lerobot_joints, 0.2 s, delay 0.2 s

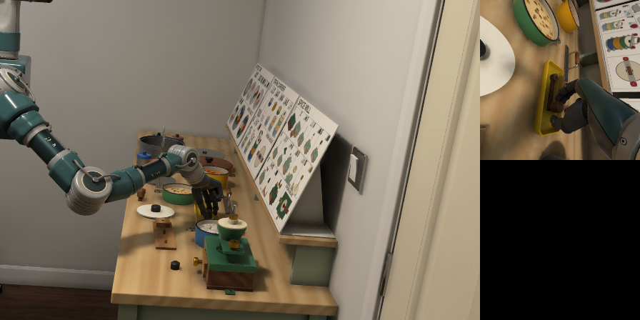R joints 47 29 -47 85 45 -59 -27, 664 -83 34, 33 -21 -92, 53 85 0, 33, tips 15 23 124, 24 71 125, 6 71 125, -10 41 63, -21 39 57. Torso joints 725. Camera 265 -1827 676, 25 93 -25, 97 -23 13
{"j1.pos": 47.1, "j2.pos": 28.9, "j3.pos": -47.4, "j4.pos": 85.2, "j5.pos": 44.5, "j6.pos": -59.4, "j7.pos": -26.7, "grip.pos": 34, "thumb_x.pos": 15.4, "thumb_y.pos": 22.8, "thumb_z.pos": 124.1, "index_x.pos": 23.5, "index_y.pos": 70.7, "index_z.pos": 125.1, "middle_x.pos": 6.4, "middle_y.pos": 71.1, "middle_z.pos": 125.2, "ring_x.pos": -9.8, "ring_y.pos": 40.8, "ring_z.pos": 63.4, "little_x.pos": -21.2, "little_y.pos": 39.4, "little_z.pos": 57.0, "t1.pos": 725.1}

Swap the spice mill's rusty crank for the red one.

{"j1.pos": 48.8, "j2.pos": 29.4, "j3.pos": -46.0, "j4.pos": 91.2, "j5.pos": 43.9, "j6.pos": -65.9, "j7.pos": -20.2, "grip.pos": 42, "thumb_x.pos": 15.4, "thumb_y.pos": 18.7, "thumb_z.pos": 124.1, "index_x.pos": 23.5, "index_y.pos": 75.2, "index_z.pos": 125.0, "middle_x.pos": 6.5, "middle_y.pos": 74.7, "middle_z.pos": 125.1, "ring_x.pos": -9.9, "ring_y.pos": 40.6, "ring_z.pos": 65.5, "little_x.pos": -21.3, "little_y.pos": 38.7, "little_z.pos": 59.7, "t1.pos": 725.1}
